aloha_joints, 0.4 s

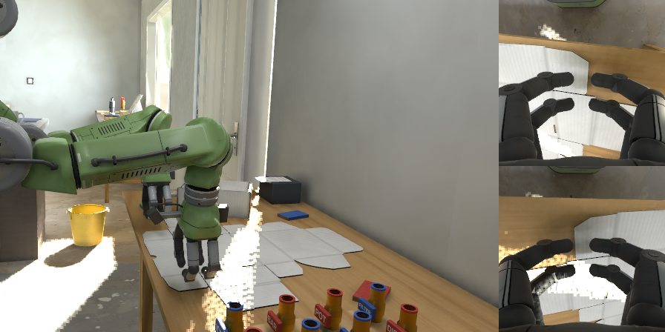R joints -2 -34 79 54 150 122 52, 438 -133 37, 0 20 -98, 0 98 20, 18, tips 18 -17 131, 18 17 131, -18 17 131, -18 -17 131. L joints 9 -21 55 72 140 138 31, 441 205 34, -1 -21 -98, 0 98 -21, 18, tips 18 17 130, 18 -17 131, -18 -17 131, -18 17 131. Torso joints 758. Base. Camera 213 -852 372, 41 90 -17, 91 -40 6
[0.165, -0.366, 0.962, 1.259, 2.439, 2.417, 0.545, 0.15, 0.018, 0.017, 0.130, 0.018, -0.017, 0.131, -0.018, -0.017, 0.131, -0.018, 0.017, 0.131, -0.036, -0.590, 1.373, 0.943, 2.619, 2.125, 0.909, 0.14, 0.018, -0.017, 0.131, 0.018, 0.017, 0.131, -0.018, 0.017, 0.131, -0.018, -0.017, 0.131, 0.758, 0.000, 0.000, 0.000]

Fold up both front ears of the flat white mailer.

[0.167, -0.330, 0.842, 1.264, 2.529, 2.275, 0.622, 0.15, 0.018, 0.017, 0.131, 0.018, -0.017, 0.131, -0.018, -0.017, 0.131, -0.018, 0.017, 0.131, -0.040, -0.553, 1.254, 0.944, 2.690, 1.998, 0.967, 0.14, 0.018, -0.017, 0.130, 0.018, 0.017, 0.131, -0.018, 0.017, 0.131, -0.018, -0.017, 0.131, 0.759, 0.000, 0.000, 0.000]
